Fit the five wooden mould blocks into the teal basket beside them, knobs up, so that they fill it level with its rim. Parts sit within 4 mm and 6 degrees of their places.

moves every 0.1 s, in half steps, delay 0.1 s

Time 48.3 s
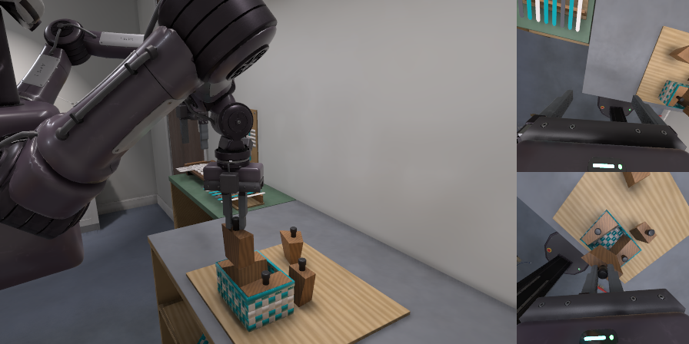C516 R487577414500600500599500483017e490489341 L450554510500600500561500421110e377480489

R497550499
R497566499
R497572499
R495568498
R494558496500500500500
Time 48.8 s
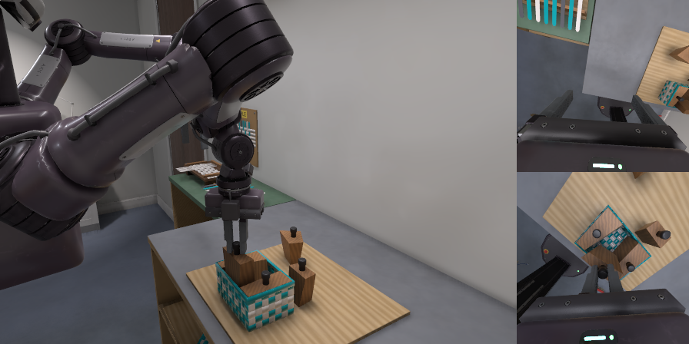C516 R487595414500600500599500483017e496496345 L450554510500600500561500421110e377480489

R494546496e520536514
R495534498
R497520497
R497512499
R497504499
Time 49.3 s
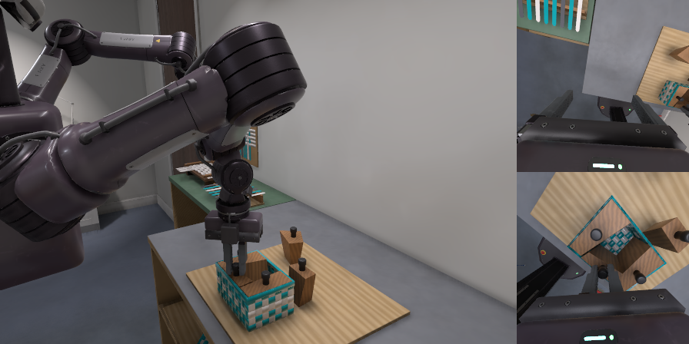C516 R486604413500600499599500483017e499502348 L450554510500600500561500421110e377480489

hold
hold
R499500498500500500510
hold
hold
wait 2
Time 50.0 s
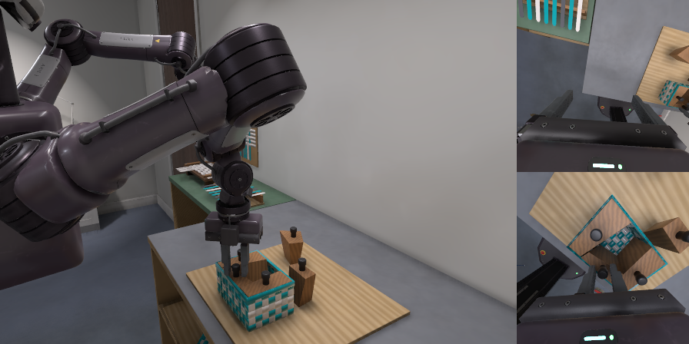C516 R486604413500600499599500483027e499502348 L450554510500600500561500421110e377480489

R497498499
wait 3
R497476499
R500452500500502500517
R511434500500506500500
R525430504500514500500
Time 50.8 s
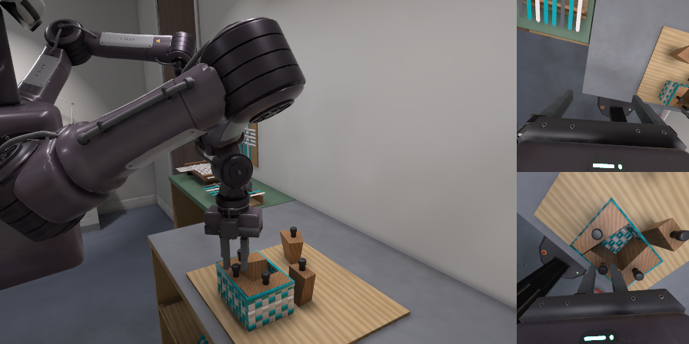C516 R486597413500600499598500482027e497499345 L450554510500600500561500421110e377480489

R552452508500522500500
R578482514500528500500
R588498514500532500500e503504520
R591500515499532498500e504502526
R587500515499530498500e505506530
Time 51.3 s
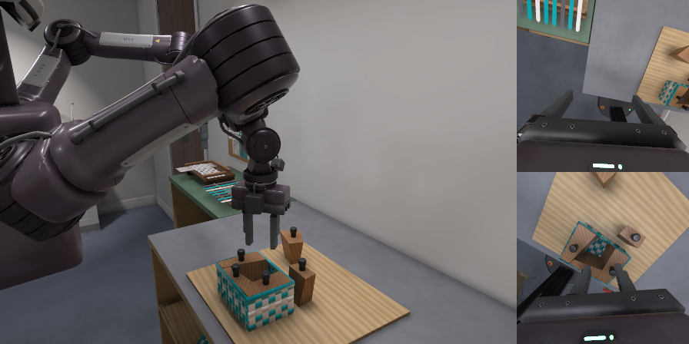C516 R505589417499600500591501459044e497498346 L450554510500600500561500421110e377480489

R580500513502526499500e506510532
R557506509501518497500
R534512504499510498500
R513514501
R502512499
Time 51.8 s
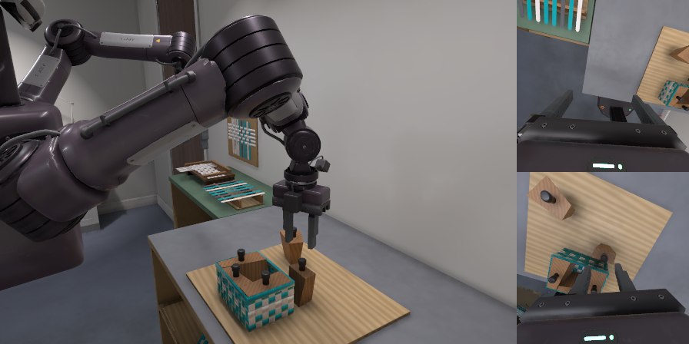C516 R522591420500600499582500443044e498500352 L450554510500600500561500421110e376480489

R497506499
hold
hold
R497528499502500499488
R498554501
